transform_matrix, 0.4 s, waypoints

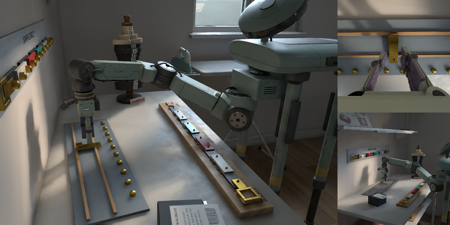R 836 -5 60, 0 0 -100, 9 -100 0, 36. Base. Camera 809 947 514, -26 -89 -37, -96 27 2
matrix: 0.996 0.090 0.000 0.836 0.090 -0.996 -0.002 -0.005 0.000 0.002 -1.000 0.060; gripper: 0.036
base: 0.000 0.000 0.000

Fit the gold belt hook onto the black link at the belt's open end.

matrix: 0.996 0.090 0.000 0.836 0.090 -0.996 -0.001 -0.005 0.000 0.001 -1.000 0.034
